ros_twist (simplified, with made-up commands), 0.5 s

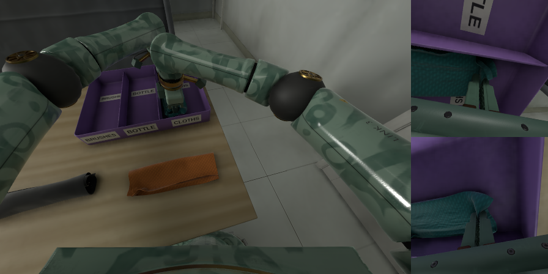R 584 111 28, 12 12 -98, -96 -24 -15, 3. L 754 153 26, 26 -4 -97, 93 26 24, 4. Base. Head 0 57. Camera 220 0 401, 54 0 -84, 0 -100 0

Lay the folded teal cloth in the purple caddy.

right_twist: {linear: {x: -0.006, y: -0.002, z: 0.001}, angular: {x: -0.02, y: 0.01, z: 0.00}}
right_gripper: {position: 0.016}
left_twist: {linear: {x: 0.005, y: 0.002, z: 0.000}, angular: {x: 0.00, y: -0.03, z: 0.00}}
left_gripper: {position: 0.016}
cmd_vel: {linear: {x: 0.000, y: 0.000}, angular: {z: 0.000}}
head: {pan: 0.00, tilt: 0.00}
